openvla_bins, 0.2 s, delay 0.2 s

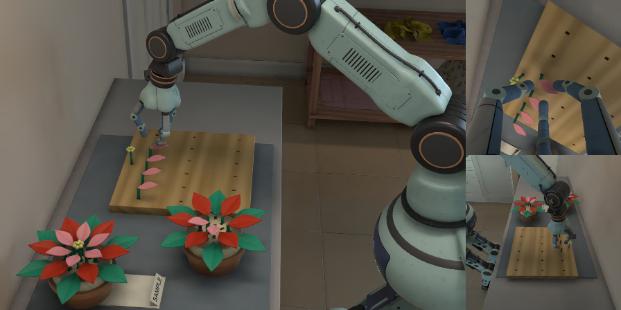R -190 -51 1545, -18 79 59, 98 19 5, 36, tips 0 -26 146, 22 13 146, -22 13 146. Base. Camera 976, 2 -81 -59

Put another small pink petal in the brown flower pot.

127 134 132 128 124 125 65 128 128 128 128 128 128 128 128 128 128 128 128
